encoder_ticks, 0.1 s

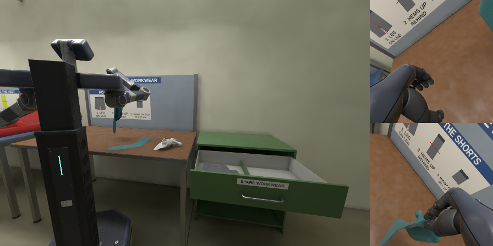R joints 32 102 -51 95 70 -111 57, 490 -128 1195, 0 1 -100, 100 -4 0, 0, tips 14 37 125, 21 50 126, 7 51 127, -12 47 122, -27 49 109. L joints 62 67 -71 126 57 -89 37, 425 182 993, 0 0 -100, -96 26 0, 58, tips 15 -10 124, 21 -83 125, 4 -83 125, -13 -83 122, -28 -86 110. Torso joints 559. Base. Camera -911 -422 1199, 95 -25 -18, -25 -97 1
2407,3207,1470,3131,2844,781,2699,0,14,37,125,21,50,126,7,51,127,-12,47,122,-27,49,109,2751,2815,1237,3480,2694,1036,2466,58,15,-10,124,21,-83,125,4,-83,125,-13,-83,122,-28,-86,110,559,0,0,2048

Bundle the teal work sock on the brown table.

2405,3208,1469,3129,2844,782,2699,0,20,79,103,18,27,114,5,38,119,-12,47,122,-28,49,109,2752,2814,1237,3478,2694,1037,2465,58,15,-10,124,21,-84,126,4,-84,125,-12,-84,122,-28,-86,110,559,-24,38,1974
